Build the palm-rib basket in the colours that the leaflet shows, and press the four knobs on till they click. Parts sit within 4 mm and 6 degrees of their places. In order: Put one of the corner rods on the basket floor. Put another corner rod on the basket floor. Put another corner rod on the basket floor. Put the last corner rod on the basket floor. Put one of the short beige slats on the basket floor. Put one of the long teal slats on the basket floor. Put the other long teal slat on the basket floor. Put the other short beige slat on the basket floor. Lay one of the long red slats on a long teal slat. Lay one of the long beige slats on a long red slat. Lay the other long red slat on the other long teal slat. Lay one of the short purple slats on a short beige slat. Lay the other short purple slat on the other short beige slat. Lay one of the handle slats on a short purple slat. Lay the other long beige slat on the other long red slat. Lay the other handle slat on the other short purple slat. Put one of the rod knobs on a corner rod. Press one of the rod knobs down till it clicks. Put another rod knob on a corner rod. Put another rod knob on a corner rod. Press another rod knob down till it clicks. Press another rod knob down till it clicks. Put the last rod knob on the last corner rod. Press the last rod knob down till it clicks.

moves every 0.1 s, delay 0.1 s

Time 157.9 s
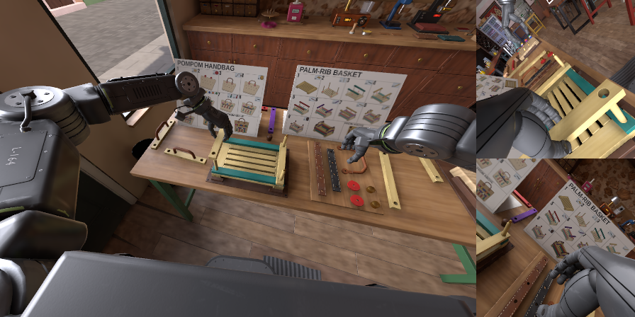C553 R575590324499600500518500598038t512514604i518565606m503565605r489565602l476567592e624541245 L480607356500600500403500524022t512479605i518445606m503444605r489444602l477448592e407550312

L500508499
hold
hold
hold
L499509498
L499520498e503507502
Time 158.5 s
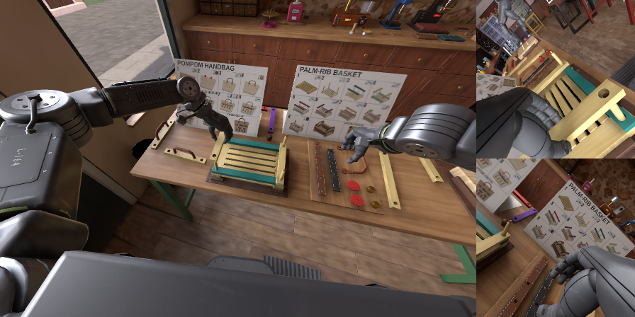C553 R575590324499600500518500598038t512514604i518565606m503565605r489565602l476567592e624541245 L480610356500600500403500524022t512479605i518445606m503444605r489444602l477448592e407551312

L499529498
L499531499
L499531499
L499530499
L499524498
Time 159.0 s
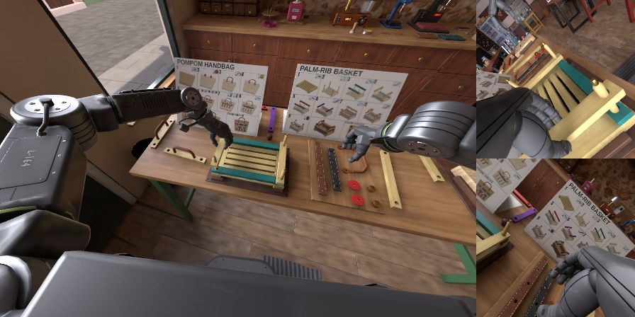C553 R575589324499600500518500598038t512514604i518565606m503565605r489565602l476567592e624541245 L480620356500600500403500524022t512479605i518445606m503444605r489444602l477448592e409556313

L499517499
hold
L500503499
hold
hold
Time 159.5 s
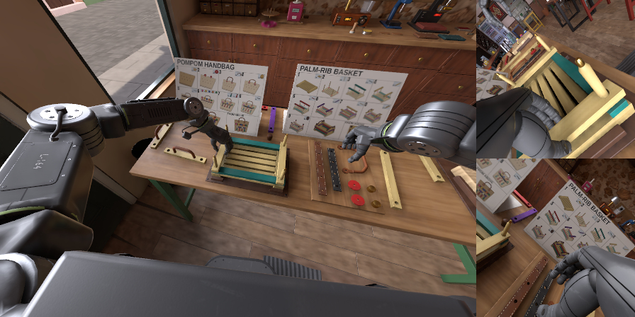C553 R575589324499600500518500598038t512514604i518565606m503565605r489565602l476567592e624541245 L480626356500600500403500524022t512479605i518445606m503444605r489444602l477448592e410558313

Li499509497m500502499
hold
R506501500 Lt501494499i500504499m500501500r500501500
R517504502 Lt500499500i501500500m500500501r500499500
R534508504 L499498499t500501500i501499500m500499500l500499500
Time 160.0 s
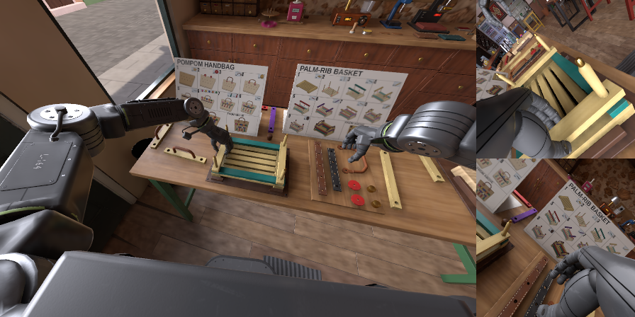C553 R576589324499600500518500598038t512514604i518565606m503565605r489565602l476567592e624542244 L480626356500600500403500524022t512479605i517445605m503444605r489444602l477448592e410558313

R553512507500501499500 Lt500501500i500498500m500498500r500498500l500498500
R568516508 L500491500t500502500i500498500m500497500r500497500l500497500
R578519510500502499500 L500480500500499500500t500502500i500497500m500497500r500497500l500496500
R583520510 L499466506500497500500t500507500i500492500m500493500r500492500l500489500
R585520511501502499500 L497453515500494500500t500505500i500493500l500489500
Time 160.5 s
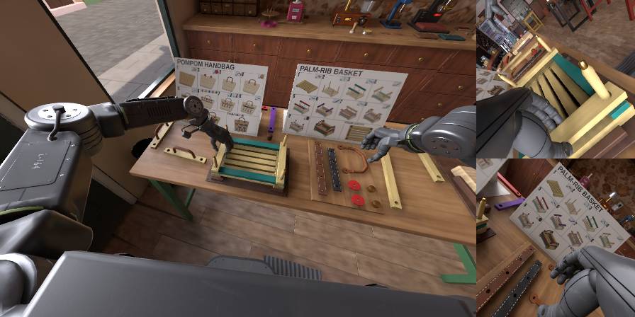C553 R600595328499600499519501598038t512514604i518565606m503565605r489565602l476567592e625550234 L480622356500600500403500523028t512482605i518441606m503441606r489441602l477444592e409556313

R585519511501502499500e500504495 L496449521499492500500r500495500l500490500e504476503
R586519511501503499500 L497452522499492500500
R583520511 L498465516500494500500l500498500
R579521511501502498500 L499480509
R565522509501502498500
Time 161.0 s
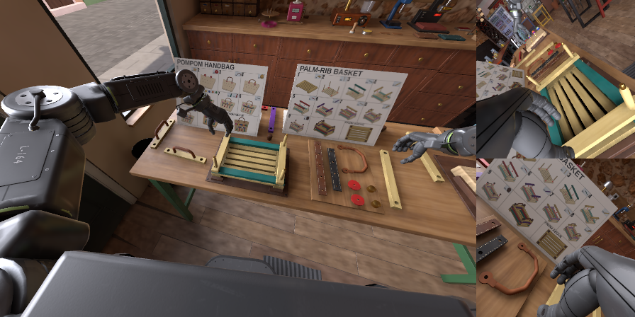C553 R634604332499600500521501598038t512514604i518565606m503565605r489565602l476567592e625550236 L479605364500600500401500514039t512487605i518435606m503435606r489435602l477433592e410548314

R546523506 L498497500
R526519503
R512512501
hold
hold
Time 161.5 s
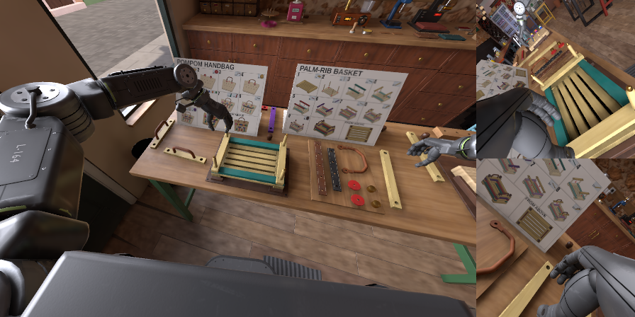C553 R650612334500600500523500597038t512514604i518565606m503565605r489565602l476567592e624549242 L479603364500600500401500513039t512487605i518435606m503435606r489435602l477433592e410548313

hold
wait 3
L498500499
hold
hold
B501498500
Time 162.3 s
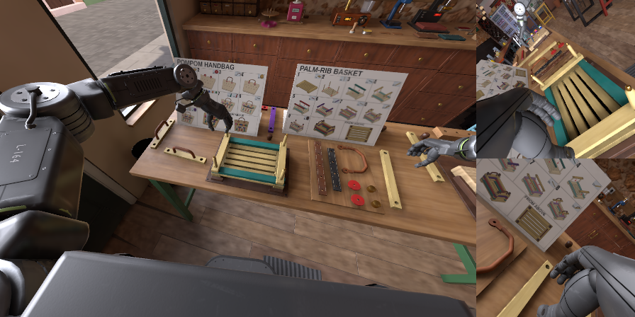C553 R650612334500600500523500597038t512514604i518565606m503565605r489565602l476567592e625550242 L479604364500600500401500513039t512487605i518435606m503435606r489435602l477433592e410548313

B503493500
B505484500
B508476500
B512467500
B515460500
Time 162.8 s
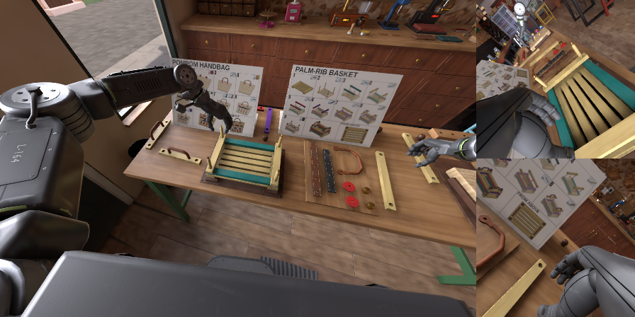C553 R650611335500600500523500597038t512514604i518565606m503565605r489565602l476567592e625550243 L479604365500600500401500513039t512487605i518435606m503435606r489435602l477433592e411548314

B517453500
B519448500
B521443500
B522439500
B523436500
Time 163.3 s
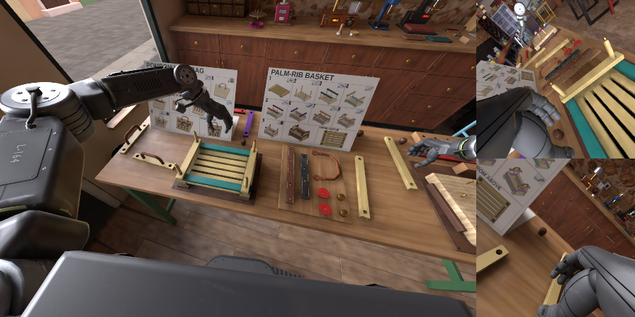C553 R650612335500600500523500597038t512514604i518565606m503565605r489565602l476567592e622550242 L479604364500600500401500513039t512487605i518435606m503435606r489435602l477433592e407548313

B524434500
B524433500
B524434500
B523435500
B522438500
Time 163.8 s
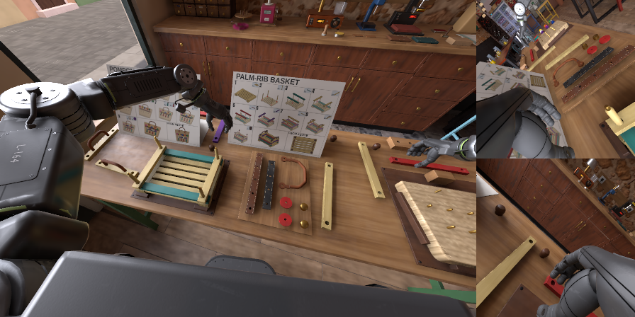C553 R650612334500600500523500597038t512514604i518565606m503565605r489565602l476567592e624550242 L479604364500600500401500513039t512487605i518435606m503435606r489435602l477433592e409548313

B521442501
B520447500
B517452500
B515459500
B512466500
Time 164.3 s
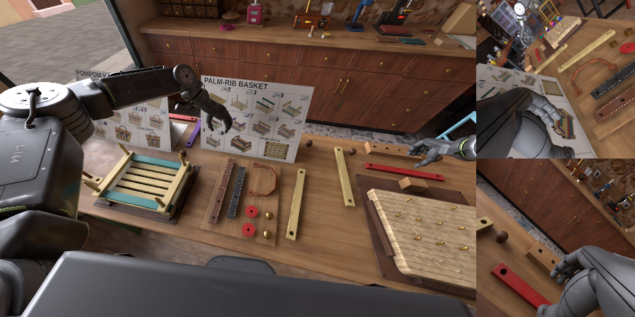C553 R649612334500600500523500597038t512514604i518565606m503565605r489565602l476567592e624549242 L478604364500600500401500513039t512487605i518435606m503435606r489435602l477433592e408548313

B509474500
B506482500
B503491500
hold
hold
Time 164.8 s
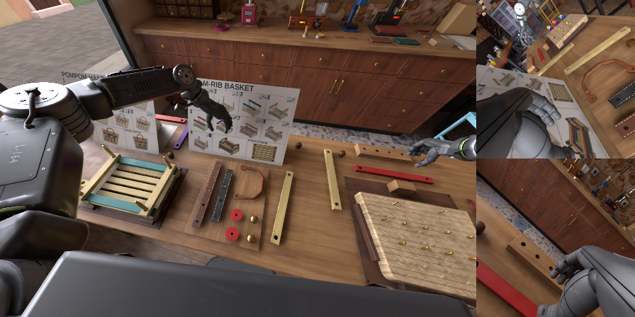C553 R649612334500600500523500597038t512514604i518565606m503565605r489565602l476567592e624549242 L478604364500600500401500513039t512487605i518435606m503435606r489435602l477433592e408548313

hold
hold
hold
hold
hold
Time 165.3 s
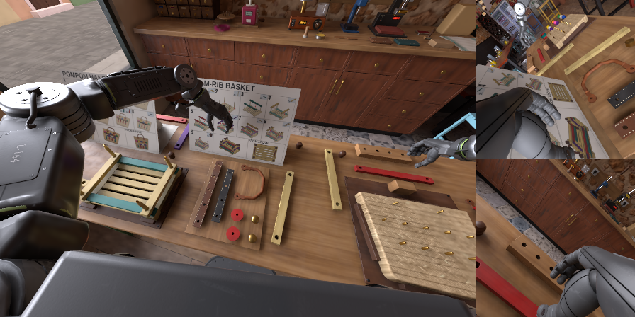C553 R650612334500600500523500597038t512514604i518565606m503565605r489565602l476567592e624550242 L479604364500600500401500513039t512487605i518435606m503435606r489435602l477433592e409548313

hold
hold
hold
R499501499e499493505
R501513500e499497509
R502527501e498501515 Le501499501
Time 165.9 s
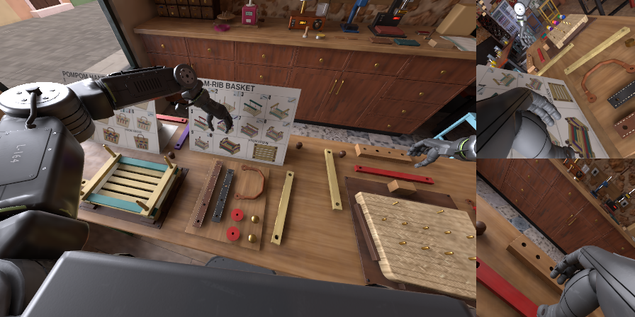C553 R650613335500600500523500597038t512514604i518565606m503565605r489565602l476567592e624549243 L479604364500600500401500513039t512487605i518435606m503435606r489435602l477433592e410548314

R503537502
R503537502
R502526501
hold
hold
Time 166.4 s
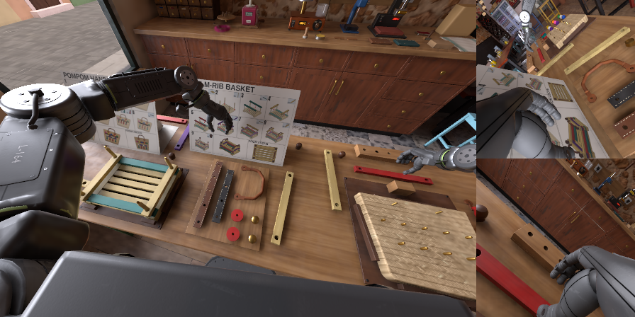C553 R651626335500600500523500597038t512514604i518565606m503565605r489565602l476567592e623552248 L479605364500600500401500513039t512487605i518435606m503435606r489435602l477433592e409549313

hold
hold
hold
R499506500t501503500i500498499r500498500l501498500
R499513501t501508499i500495499m500498500
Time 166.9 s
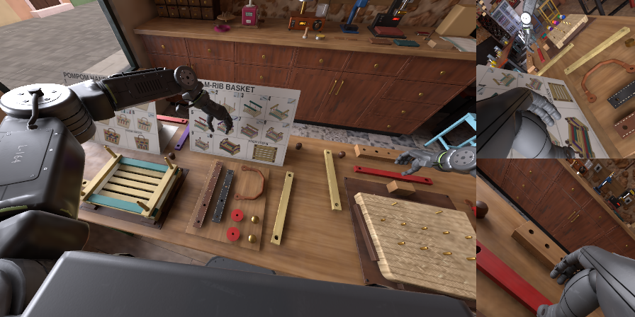C553 R652627336500600500523500597037t512514604i518565606m503565605r489565602l476567592e623552249 L479605364500600500401500513039t512487605i518435606m503435606r489435602l477433592e410549313

R499519501t501502500i500498500m501500500
R499522501t500505499i500497500m500498500l500499500
R498522500500500500500t500497500i500501500
R499521499m500499500
R499516499t500497501
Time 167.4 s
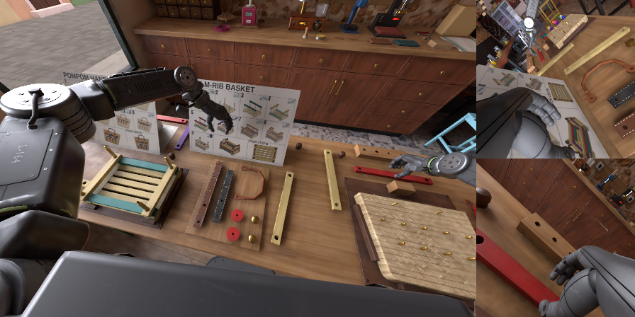C553 R651635336500600500523500597031t513519604i518561605m503563605r489564602l477565592e622555252 L479605364500600500401500513039t512487605i518435606m503435606r489435602l477433592e410549313

R499511499
hold
R499502499
hold
hold
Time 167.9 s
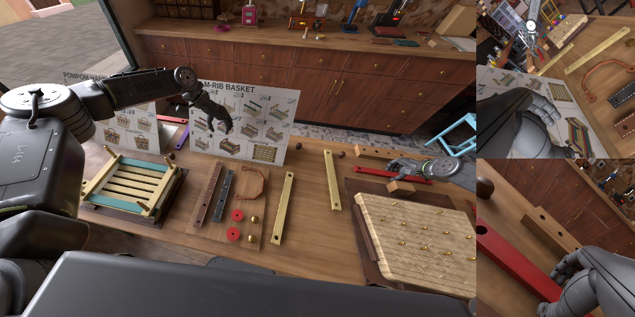C553 R652639336500600500523500597034t513516605i518563605m503563605r489564602l477565592e622557254 L479605364500600500401500513039t512487605i518435606m503435606r489435602l477433592e410549313

hold
Rt500506500i500495500m500495500r500494500l500495500
Ri500490500m500490500
Rm500495500r500494500l500495500
Rt500505500i500496500m500495500r500494500l500495500
Rt500505499i500501500m500500499r500494500l500493500
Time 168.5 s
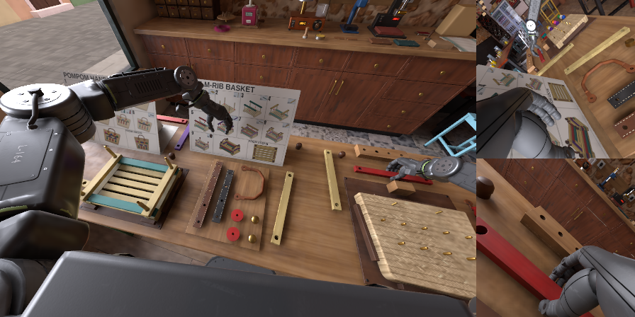C553 R652639336500600500523500597023t513520605i518556606m503556605r489557603l477559592e622557254 L479605364500600500401500513039t512487605i518435606m503435606r489435602l477433592e410549313

Rt501509497i500499499m500499499
Rt501514496i500496498m500498499r500497499l500497500
Ri499494498r500496499
Rt500512497m500497499
hold
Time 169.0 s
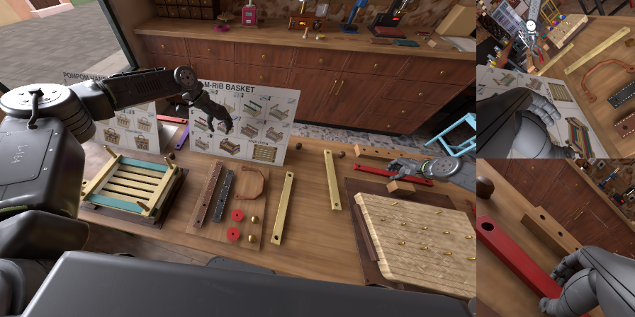C553 R652639336500600500523500597022t514522604i517557605m503556605r489555603l477554592e622557254 L479605364500600500401500513039t512487605i518435606m503435606r489435602l477433592e410549313

hold
Rr501497499
Rt499511497
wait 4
R498498499
R498497499
hold
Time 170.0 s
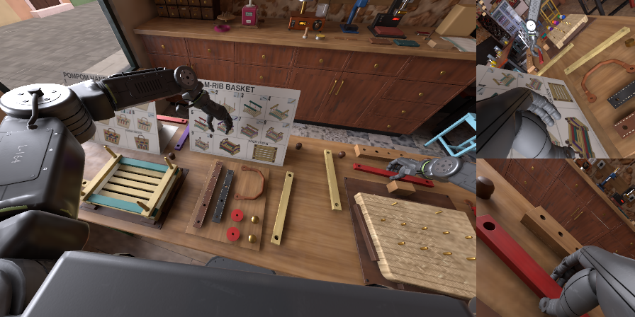C553 R651639336500600500523500597022t514522604i517557605m503556605r489554603l477554592e622557254 L479605364500600500401500513039t512487605i518435606m503435606r489435602l477433592e410549313

Rt498511497i501494499
hold
hold
R499488499
R498475499
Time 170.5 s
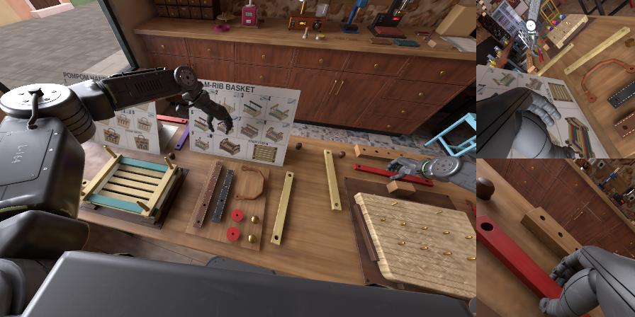C553 R651639336500600500523500597022t513522604i518556605m503556605r489555603l477554592e622557254 L479605364500600500401500513039t512487605i518435606m503435606r489435602l477433592e409549313

R491458498
R480447498500499500500
R460444497
R442447497
R427458496500499500500
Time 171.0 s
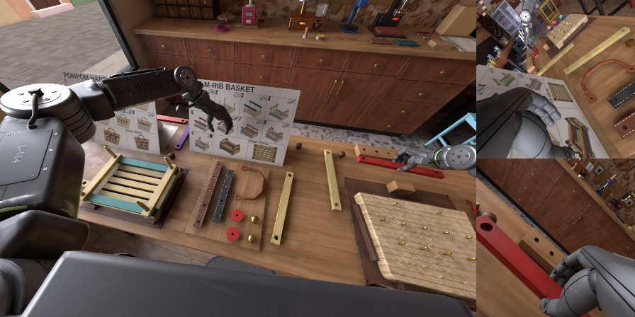C553 R641620336500600500522500598022t513522604i518556605m503556605r489555603l477554592e624551243 L479605364500600500401500513039t512487605i518435606m503435606r489435602l477433592e409549314

R418468496
R413476496500498500500
R410482496
R409484496500498501500
R408486496500498501500
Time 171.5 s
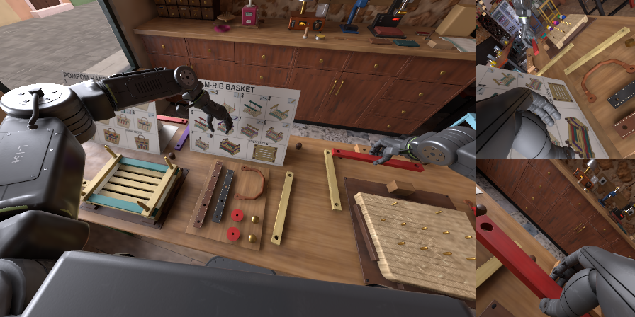C553 R608610335501600500521499598022t513522604i518556605m503556605r489555603l477554592e625550241 L479605364500600500401500513039t512487605i518435606m503435606r489435602l477433592e410549314

R408486495499497501500e493487537
R409486495e490484545
R409486495e484482555
R409486495500498501500e478481560
R409486495500497501500e471478565
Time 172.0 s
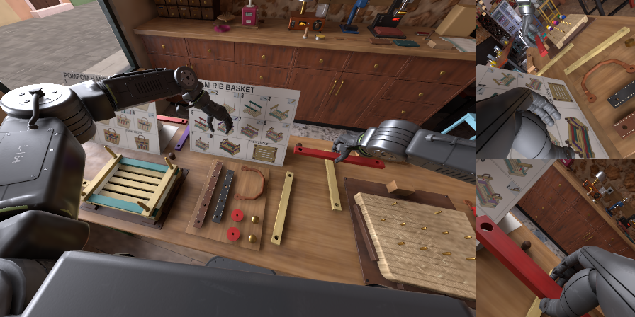C553 R571605334500600500518500598022t513522604i518556605m503556605r489555603l477554592e620545259 L479605364500600500401500513039t512487605i518435606m503435606r489435602l477433592e410549314

R410487495e461478569
R410486495500498500500e449470571
R410486495500498500500e435458569
R410486495500498500500t497511497m500498500r500496498e422445561
R411486495500498500500e410444551
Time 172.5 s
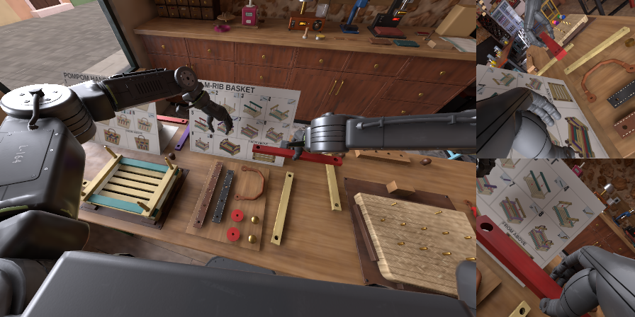C553 R534600332500600500515500599022t513522604i518556605m503556605r489555603l477554592e599531287 L479605364500600500401500513039t512487605i518435606m503435606r489435602l477433592e410549313

R415489495e410453539
R422492495e413463527
R439501495500499501500t499511497r501497499e431478518
R459509496
R479510498
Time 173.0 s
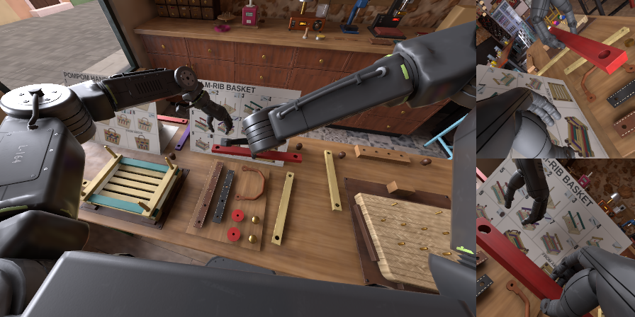C553 R506598331501600500514500599022t512522604i518556605m503556605r489555602l477554592e568516299 L479605364500600500401500513039t512487605i518435606m503435606r489435602l477433592e411549313

hold
R498502499
hold
hold
hold
hold
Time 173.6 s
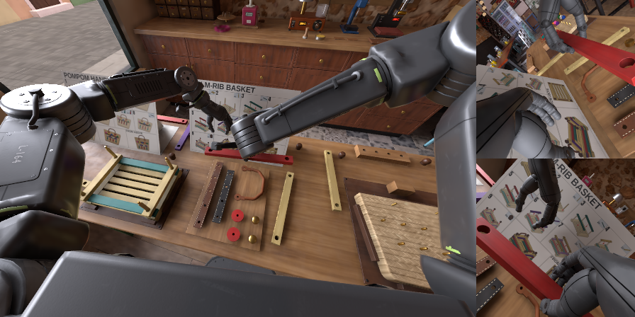C553 R503600331500600500514500599022t512522604i518556605m503556605r490555602l477554592e565517300 L479605364500600500401500513039t512487605i518435606m503435606r489435602l477433592e410549313

hold
R503500499
hold
Rt500511497r500497499
hold
R501500499
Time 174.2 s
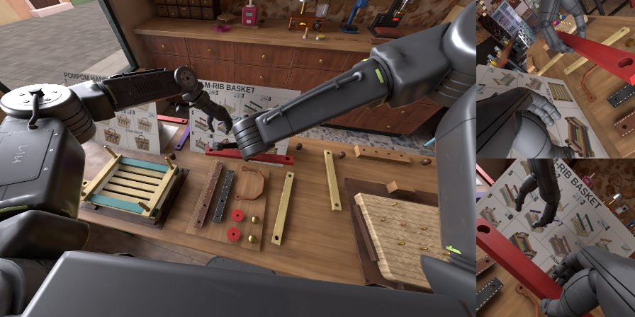C553 R503600331500600500513500599022t512522604i518556605m503556605r490556602l477554592e565517300 L479605364500600500401500513039t512487605i518435606m503435606r489435602l477433592e410549313

hold
hold
B500501500
B498506500
B495513500
B491522500
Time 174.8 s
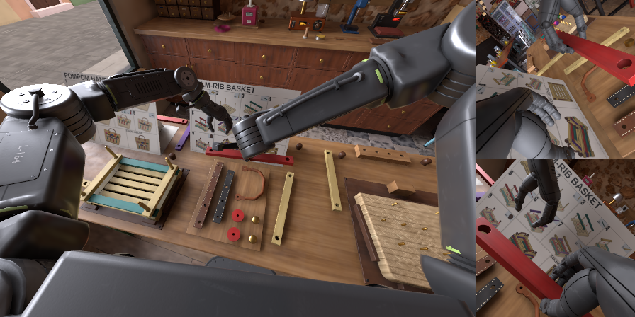C553 R503600331499600499513501599022t512522604i518556605m503556605r489555602l477554592e563517299 L479605364500600500401500513039t512487605i518435606m503435606r489435602l477433592e408549313

B488531500
B486540500
B484546500
B481552500
Rt501511498i499494498 B479557500
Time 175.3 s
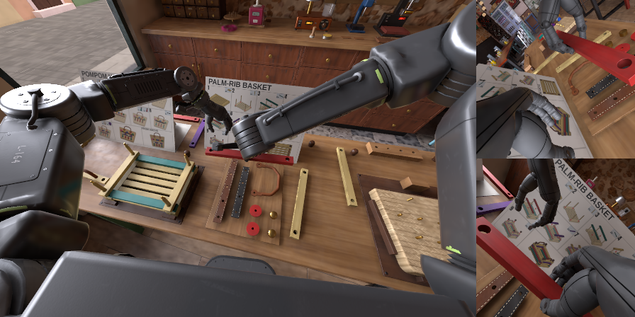C553 R503600331500600500513500599022t512522604i518556605m503556605r489555602l477554592e562517299 L479605364500600500401500513039t512487605i518435606m503435606r489435602l477433592e407549312

B477562500
B476565500
B475567500
B475568501
B475567501
